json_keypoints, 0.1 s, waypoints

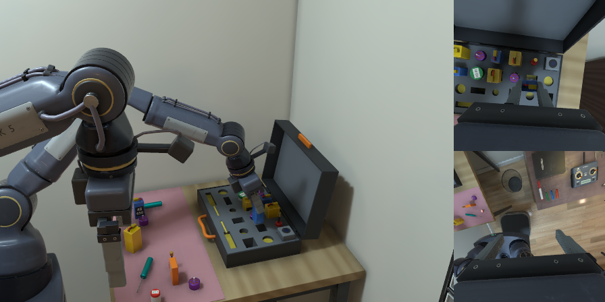R 366 -254 1255, 0 0 -100, 0 -100 0, 110. L 655 299 918, 33 7 -94, 20 -98 0, 30. Base. Camera 444 -771 1669, 10 87 -47, 99 -12 0
{"right": {"points": [366.6, -253.6, 1374.9, 366.5, -188.5, 1255.0, 366.5, -318.5, 1254.9]}, "left": {"points": [615.1, 290.9, 1030.8, 660.3, 274.4, 918.0, 650.0, 323.5, 917.9]}, "base": [0.0, 0.0, 0.000]}

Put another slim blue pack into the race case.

{"right": {"points": [366.5, -253.9, 1374.9, 366.4, -188.8, 1254.9, 366.4, -318.8, 1254.8]}, "left": {"points": [625.4, 285.8, 1019.1, 669.5, 271.9, 906.4, 662.1, 313.4, 906.3]}}
